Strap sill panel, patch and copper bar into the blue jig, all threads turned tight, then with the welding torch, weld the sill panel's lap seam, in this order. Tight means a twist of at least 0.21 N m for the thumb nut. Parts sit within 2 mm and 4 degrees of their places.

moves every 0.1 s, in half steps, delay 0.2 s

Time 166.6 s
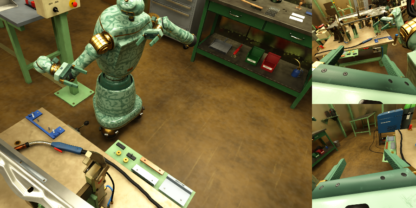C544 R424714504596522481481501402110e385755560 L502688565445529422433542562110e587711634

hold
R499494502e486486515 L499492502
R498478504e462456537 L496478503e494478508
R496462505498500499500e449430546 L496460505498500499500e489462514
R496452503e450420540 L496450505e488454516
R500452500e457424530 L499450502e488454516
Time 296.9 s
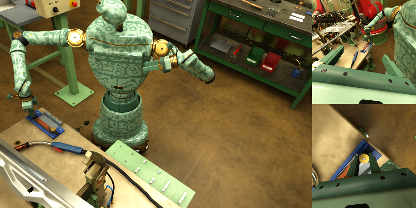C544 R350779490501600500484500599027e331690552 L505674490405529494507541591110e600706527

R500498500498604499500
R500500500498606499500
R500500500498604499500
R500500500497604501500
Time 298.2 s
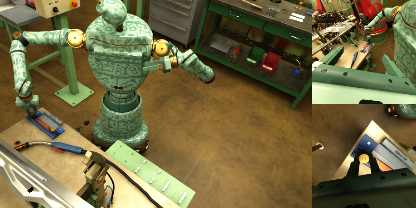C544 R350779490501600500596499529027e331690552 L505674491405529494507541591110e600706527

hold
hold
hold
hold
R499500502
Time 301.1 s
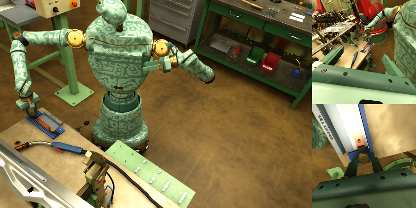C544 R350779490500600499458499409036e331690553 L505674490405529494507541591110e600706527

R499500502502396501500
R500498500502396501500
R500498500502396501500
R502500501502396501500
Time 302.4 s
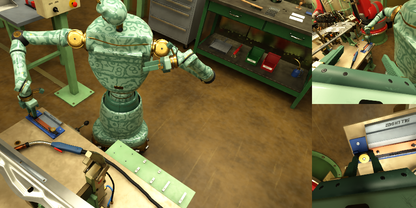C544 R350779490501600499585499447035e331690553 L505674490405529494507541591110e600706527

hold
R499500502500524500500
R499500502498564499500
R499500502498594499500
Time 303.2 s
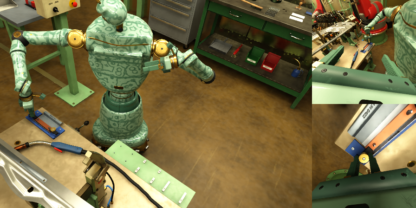C544 R350779490500600499521499402026e331690553 L505674490405529494507541591110e600706527

R500500500496604498500
R500500500496606500500
R500500500496604500500
R500500500496604500500
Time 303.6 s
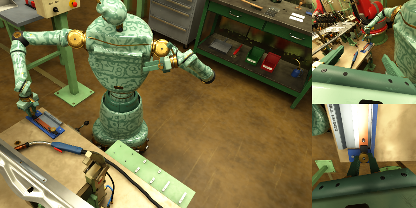C544 R350779490500600500446500416025e331690552 L505674491405529494507541591110e600706527

R500500500497604501500
R498500499497604501500
R498500499497604501500
R498500499496604503500
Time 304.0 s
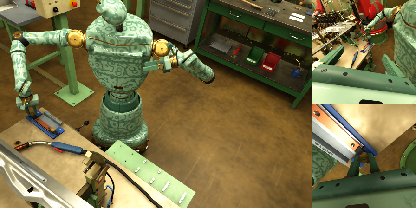C544 R350779490501600501403501477025e331691552 L505674491405529494507541591110e600706527

R498500499496604503500
R498500499497606501500
R498500499497606501500
R497500501497606501500
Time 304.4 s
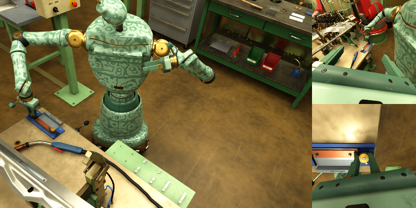C544 R350779490501600501420500560025e331691552 L505674491405529494507541591110e600706527

R497500501497604501500
R497500501497604501500
R497498501497606501500
R497498501497604501500
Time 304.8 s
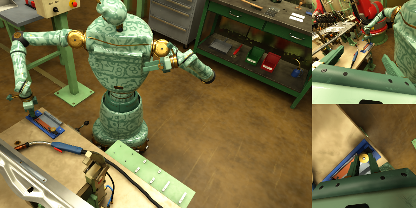C544 R350779490501600501484499599025e331691552 L505674490405529494507541591110e600706527

R497498501497606501500
R497498501497606501500
R497500501496606500500
R497500501496604500500
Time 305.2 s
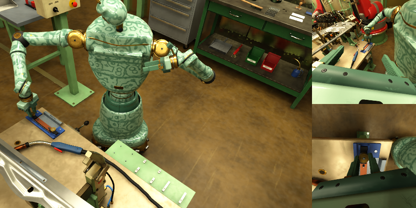C544 R350779490501600501550498587025e331691552 L505674490405529494507541591110e600706527

R497500501497604501500
R499500502499582502500
R499498502499540502500
hold
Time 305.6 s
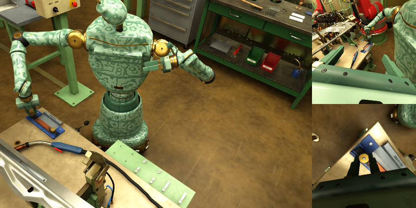C544 R350779490502600500595498533025e331691553 L505674490405529494507541591110e600706527

hold
R498498504500500500510
hold
hold
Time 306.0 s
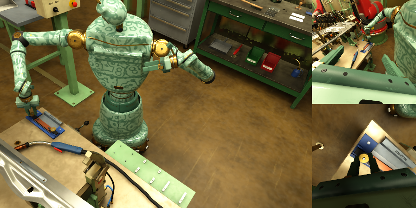C544 R350779490502600500596498528033e331691553 L505674490405529494507541591110e600706527

R500500500
R500500500499494502500
R500500500500458500500
R500500500500418500500
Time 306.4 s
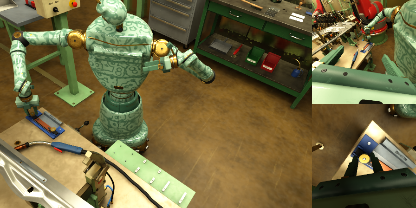C544 R350779490501600500595499530035e331691553 L505674490405529494507541591110e600706527

R500500500502398501500
R502498501502394501500
R502498501502396501500
R499498502502396501500
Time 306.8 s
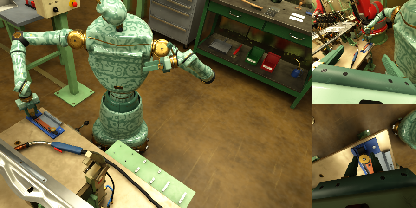C544 R350779490501600500556499583035e331691553 L505674490405529494507541591110e600706527

R499500502502396501500
R500500500502396501500
R500500500502394501500
R500498500502396501500
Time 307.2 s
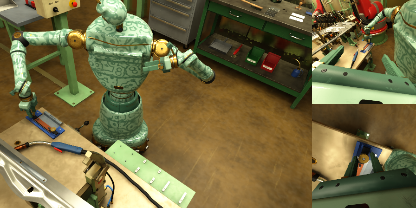C544 R350779490501600501482499598035e331691553 L505674491405529494507541591110e600706527

R499498502502394501500
R499498502502396501500
R500500500502396501500
R500500500502396501500
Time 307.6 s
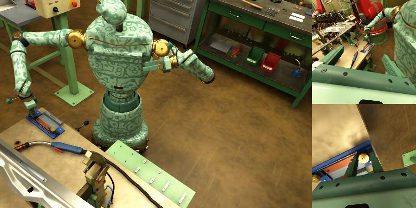C544 R350779490500600500418500558035e331691553 L505674491405529494507541591110e600706527

R500500500502396501500
R500498500502396501500
R500498500502396501500
R500498500502396501500
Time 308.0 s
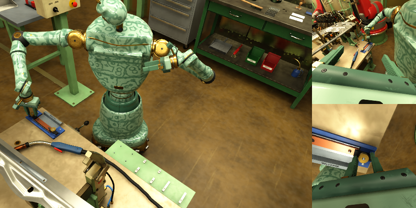C544 R350779490499600500401499484035e331691553 L505674491405529494507541591110e600706527

R499500502502394501500
R500500500502394501500
R500500500502396501500
R500498500502396501500
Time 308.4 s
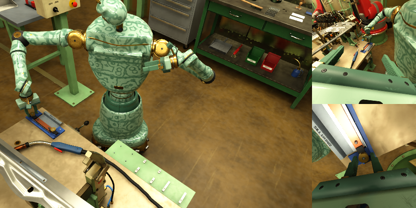C544 R350779490500600499448499414035e331690553 L505674491405529494507541591110e600706527

R500498500504396502500
R500498500504394502500
R500500500503396499500
R501500503503394499500
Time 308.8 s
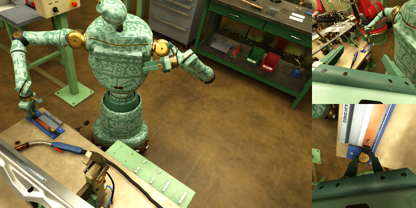C544 R350779490500600499523499403035e331690553 L505674490405529494507541591110e600706527

R501500503502396501500
R502500501502402501500
R500498500502438501500
R500498500500478500500
